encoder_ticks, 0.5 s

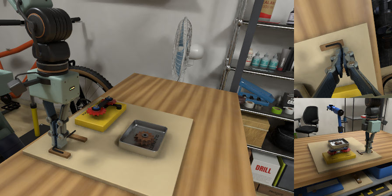R joints 11 27 5 107 -4 46 -93, 495 -54 35, 0 0 -100, -100 0 0, 3. Torso joints 324. Base. Camera 825 -412 372, -26 88 -41, 94 33 10
2171,2355,2110,3268,2005,2571,989,3,324,0,0,2048

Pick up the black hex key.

2170,2352,2111,3254,2005,2602,989,0,324,0,0,2048
